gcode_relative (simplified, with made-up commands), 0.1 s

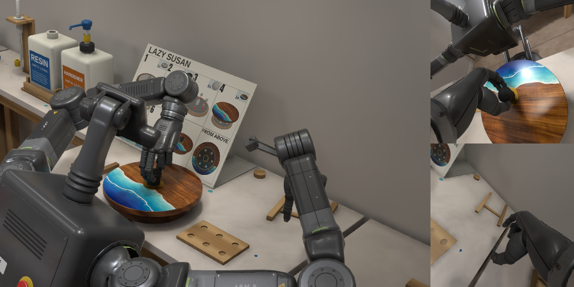R 572 -207 128, 0 1 -100, 95 32 1, 47, tips 15 4 123, 15 89 124, 6 43 74, -10 40 66, -22 39 60. L 463 152 90, 0 -1 -100, 92 40 0, 34, tips 16 -22 124, 24 -72 126, 6 -71 126, -10 -43 56, -22 -42 51. Camera -443 -940 890, 64 63 -45, 72 -69 7

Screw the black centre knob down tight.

T1 G91 G1 X0.0 Y-0.5 Z-0.1 A0.0 B0.0 C0.0 S47.3
T2 G91 G1 X0.2 Y0.4 Z-0.9 A0.0 B0.0 C9.4 S37.1
T2 M100 (thumb) 0.5 2.4 0.2
T2 M100 (index) 0.3 -1.4 0.1
T2 M100 (middle) 0.0 -1.8 0.2
